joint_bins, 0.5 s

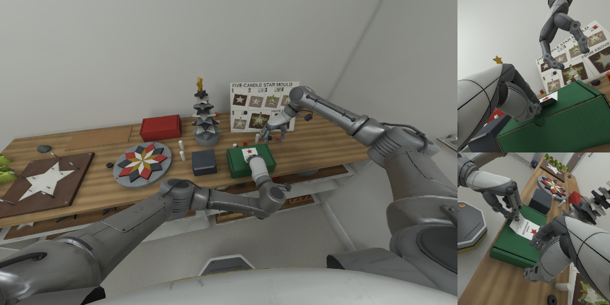R joints 50 55 -46 87 99 -78 -51, 639 -294 149, -11 -10 -99, 6 99 -11, 49, tips 13 18 134, 25 83 135, 7 84 135, -12 84 132. L joints 50 -5 -97 74 -27 -103 118, 560 -181 102, 71 3 -70, -69 -18 -70, 0, tips 17 -41 133, 19 -52 134, 7 -48 68, -11 -47 61. Torso joints 843. Base. Head -6 50. Camera 132 -12 697, 64 -7 -77, -11 -99 0

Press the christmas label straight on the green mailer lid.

121 108 116 145 104 146 155 122 128 128 128 128 128 128 128 128 128 128 128 128 128 128 128 128 128 128 128 0 128 128 128 128 128 128 128 128 128 128 128 128 128 128 128 128 128 128
